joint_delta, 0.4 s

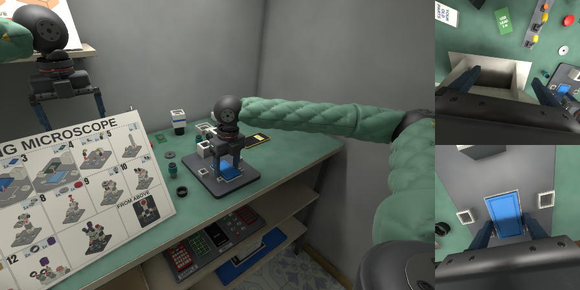R joints 82 77 -80 127 90 -93 50, 587 -405 853, -1 1 -100, 0 -100 -1, 68. L joints 106 24 -88 97 -74 97 -106, 739 -36 1061, 0 0 -100, 0 -100 0, 110. Torso joints 509. Base. Camera 135 -55 1291, 70 -49 -52, -57 -82 0

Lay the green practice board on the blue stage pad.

R508497508498510488501501 B500500500
